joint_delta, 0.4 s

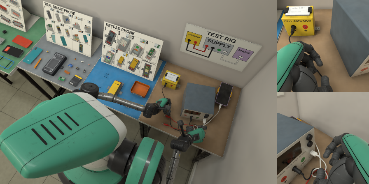R joints -40 17 15 138 -14 -53 90, 350 -369 922, 58 13 -80, 40 -90 14, 13, tips 17 27 106, 17 66 108, 7 43 74, -10 41 66, -21 39 59. L joints 56 3 -95 83 11 -60 125, 425 -209 856, 5 -57 -82, -98 -20 8, 12, tips 18 -28 106, 18 -66 108, 6 -43 74, -10 -40 66, -21 -39 60. Torso joints 343. Base. Camera -41 -230 1988, 40 20 -89, 38 -92 -4

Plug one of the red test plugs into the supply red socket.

R500500501500501500500501t500500500i500500500m500500500r500500500l501500500 L540543443588523469412501t499500500i500500500m500500500r500500500l501501499 B500500500
